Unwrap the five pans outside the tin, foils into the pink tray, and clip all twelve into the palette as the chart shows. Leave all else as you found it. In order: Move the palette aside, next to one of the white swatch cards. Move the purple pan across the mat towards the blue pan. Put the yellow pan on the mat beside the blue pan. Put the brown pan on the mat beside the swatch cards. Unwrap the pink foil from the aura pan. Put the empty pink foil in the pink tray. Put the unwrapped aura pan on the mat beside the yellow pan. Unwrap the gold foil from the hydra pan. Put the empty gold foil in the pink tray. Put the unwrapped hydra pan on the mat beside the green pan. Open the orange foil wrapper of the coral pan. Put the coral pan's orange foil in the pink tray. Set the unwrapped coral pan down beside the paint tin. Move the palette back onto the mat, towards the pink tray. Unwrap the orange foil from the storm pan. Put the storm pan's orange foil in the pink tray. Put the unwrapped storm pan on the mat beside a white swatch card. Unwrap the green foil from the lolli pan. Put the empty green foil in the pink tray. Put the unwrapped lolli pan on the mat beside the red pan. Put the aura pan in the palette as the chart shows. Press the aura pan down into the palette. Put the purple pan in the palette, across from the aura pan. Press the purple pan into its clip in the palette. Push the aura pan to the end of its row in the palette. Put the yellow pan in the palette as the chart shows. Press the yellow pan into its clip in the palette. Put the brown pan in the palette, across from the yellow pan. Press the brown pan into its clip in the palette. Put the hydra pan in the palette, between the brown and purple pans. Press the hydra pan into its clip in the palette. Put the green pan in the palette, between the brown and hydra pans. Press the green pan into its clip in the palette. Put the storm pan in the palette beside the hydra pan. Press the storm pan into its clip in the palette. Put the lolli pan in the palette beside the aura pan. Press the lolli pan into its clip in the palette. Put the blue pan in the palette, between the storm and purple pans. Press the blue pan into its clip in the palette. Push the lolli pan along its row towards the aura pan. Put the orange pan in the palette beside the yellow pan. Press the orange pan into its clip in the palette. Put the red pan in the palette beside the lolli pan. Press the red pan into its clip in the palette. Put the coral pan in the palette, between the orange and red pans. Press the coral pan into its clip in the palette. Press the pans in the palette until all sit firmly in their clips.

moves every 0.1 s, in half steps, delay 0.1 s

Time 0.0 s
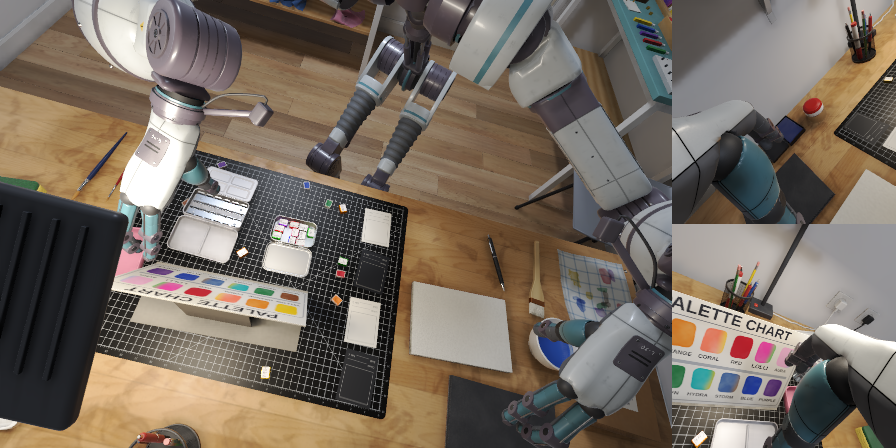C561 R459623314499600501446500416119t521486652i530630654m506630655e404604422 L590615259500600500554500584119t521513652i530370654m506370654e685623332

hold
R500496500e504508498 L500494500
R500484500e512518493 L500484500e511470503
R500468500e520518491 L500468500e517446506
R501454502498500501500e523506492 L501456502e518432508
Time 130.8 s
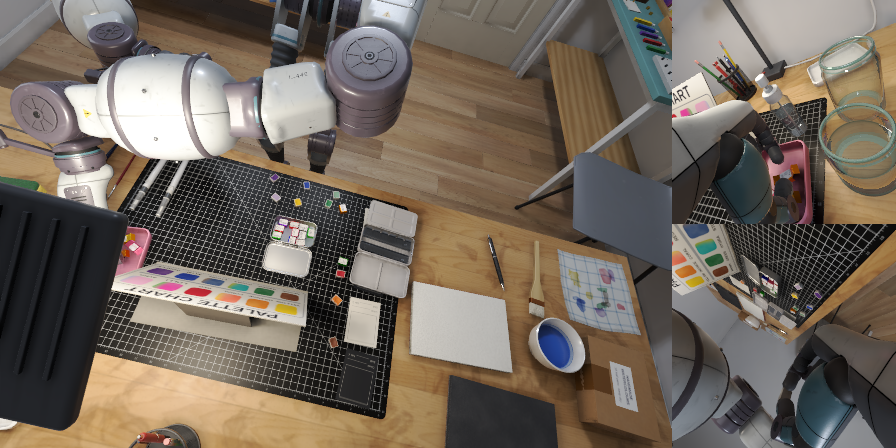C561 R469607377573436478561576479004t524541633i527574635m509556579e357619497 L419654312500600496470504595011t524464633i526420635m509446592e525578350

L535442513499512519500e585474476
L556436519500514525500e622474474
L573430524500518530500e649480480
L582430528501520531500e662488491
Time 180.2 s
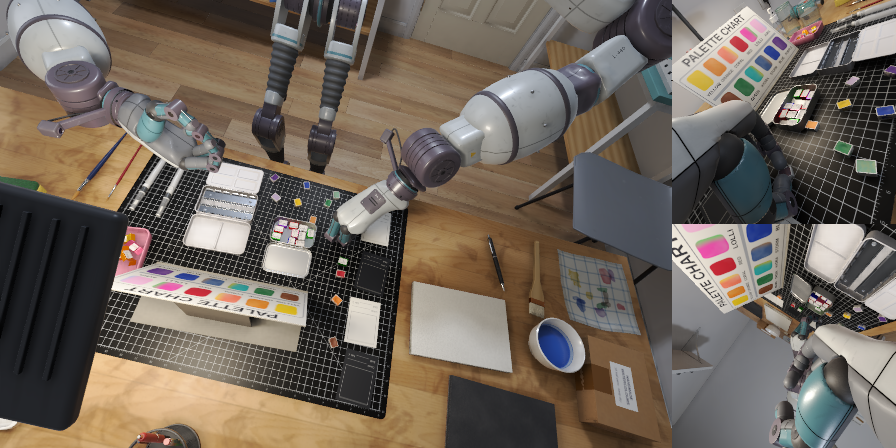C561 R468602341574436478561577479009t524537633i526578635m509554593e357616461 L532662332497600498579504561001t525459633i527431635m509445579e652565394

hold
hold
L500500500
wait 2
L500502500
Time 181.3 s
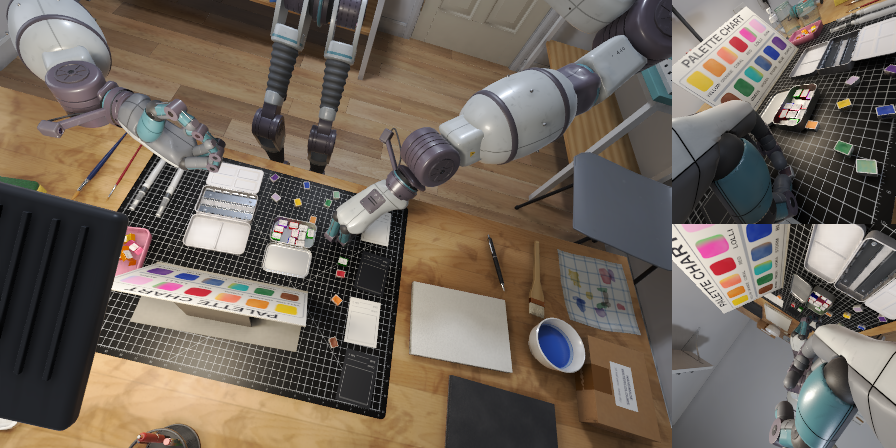C561 R468602341574436478561577479009t524537633i526578635m509554593e357616461 L532662332497600498579503561001t525459633i527431635m509445579e652565394

Lt500497499i501503499
Lt500500499i500501500
Lt500501500i500499500
hold
Lt500502500i500498500
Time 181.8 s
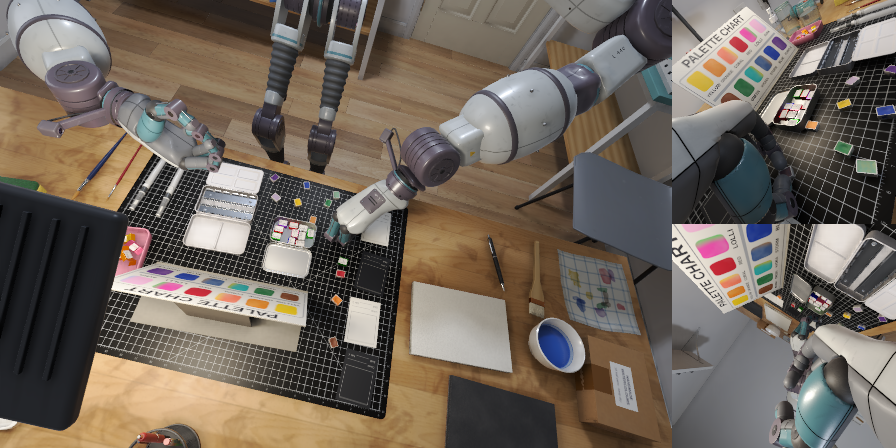C561 R468602341574436478561577479009t524537633i526578635m509554593e357616461 L532662332497600498579503561002t524460633i527430635m509445579e652565394

hold
Lt500505500i499495500m500500501
Li499492500m500501507
Lt500502501m500502509
Lt500499500m500501509
L500492500500502500500t500498500m500499507
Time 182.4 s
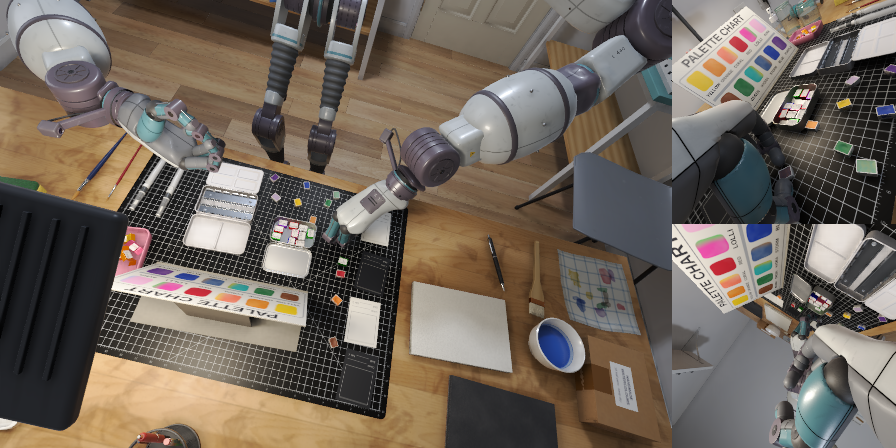C561 R468602341574436478561577479009t524537633i526578635m509554593e357616461 L532662332497600498579503561010t524465633i526422635m509446585e652565394

L500476500500508500500
L499454498500514500500m500499503
L498436492500522500500
L498428483500528500500
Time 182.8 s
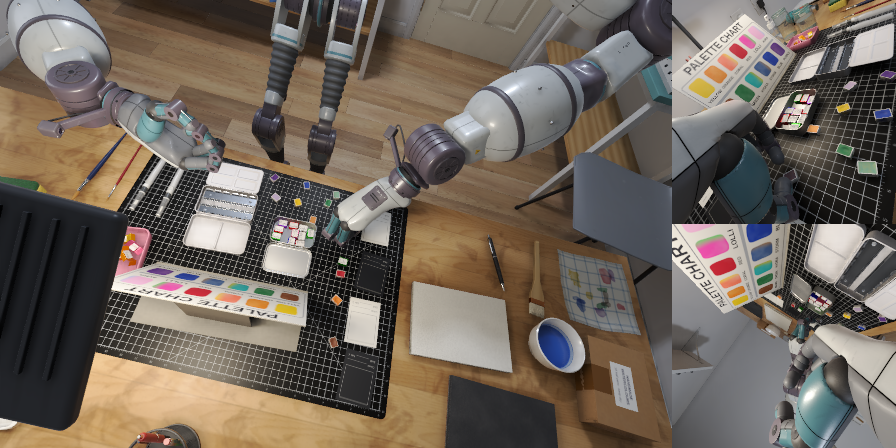C561 R468602341574436478561577479009t524537633i526578635m509554593e357616461 L532657332497600498582504557009t524463633i526421635m509445592e652563394

L496428472501534502500
L495430466503538501500
L494430464502540499500e482474471
L494444464500540500500
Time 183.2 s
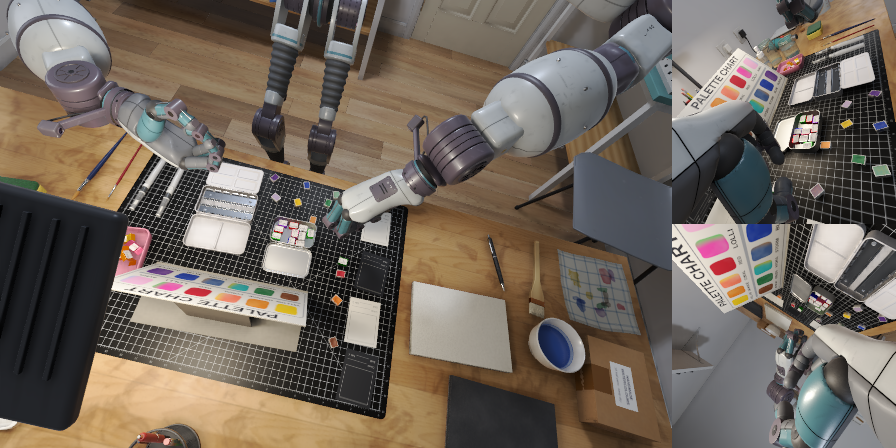C561 R468602341573436478561577479009t524537633i526578635m509554593e357616461 L531643327496600498593504536009t524463633i526421635m509445593e652557392

R498500501 L494470464500540500500
L494508464503538501500
L493540463502538499500
L494556464502536499500
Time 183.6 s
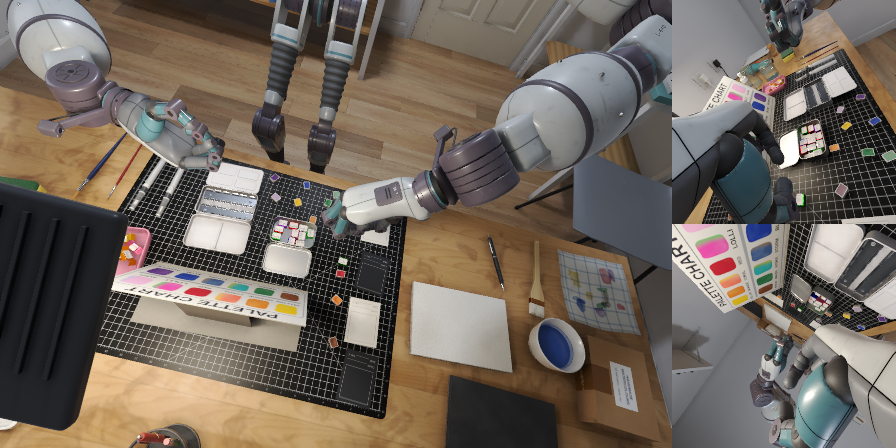C561 R468602341573436478561577479009t524537633i526578635m509554593e357616461 L530636320496600499600504509009t524463633i526421635m509445593e647556385

L494552469500532500500
L495542475500524500500e463522466
L498530483499516498500
L499516489499510498500
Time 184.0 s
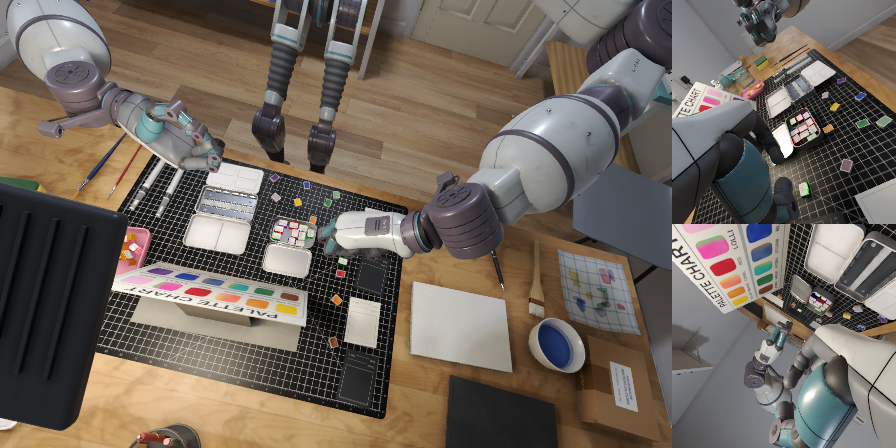C561 R468602341574436478561577479009t524537633i526578635m509554593e357616461 L529647314495600501599505486009t524463633i526421635m509445593e638563377

L500508496
hold
hold
hold
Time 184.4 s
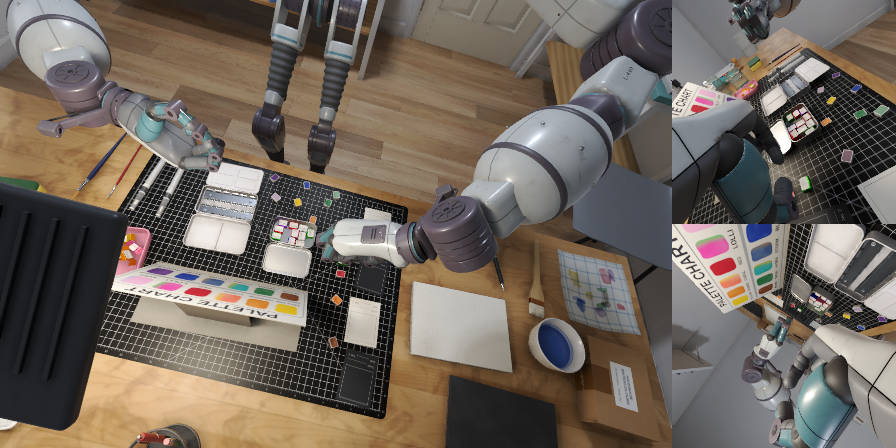C561 R468602341574436478561577479009t524537633i526578635m509554593e357616461 L529649312496600501598504482009t524463633i526421635m509445593e636564375

L503516505
L503534510
L501550511502500499500
L500552509
L501546506e494512497
